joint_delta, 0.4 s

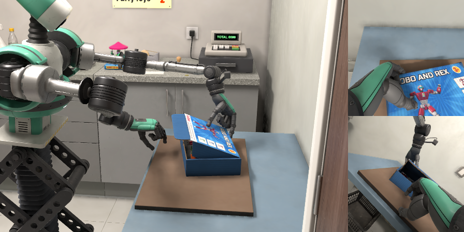R joints 93 18 -121 121 7 -82 114, 426 57 49, 42 10 -90, 88 22 43, 22, tips 15 21 125, 15 73 125, 6 44 74, -10 40 66, -21 39 59. L joints 83 22 -75 47 88 -68 50, 657 99 95, -32 -57 -76, -84 -19 50, 58, tips 15 3 124, 15 -97 126, 6 -43 74, -10 -40 66, -21 -39 60. Torso joints 276. Camera 561 -1397 654, -5 95 -32, 100 5 0

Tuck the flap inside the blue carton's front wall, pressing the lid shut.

R529515537515554510466501t500500500i500500500m500499499r500501499l500500500 L500501500501500500501499t500500500i500502500m500500500r500500500l500500500
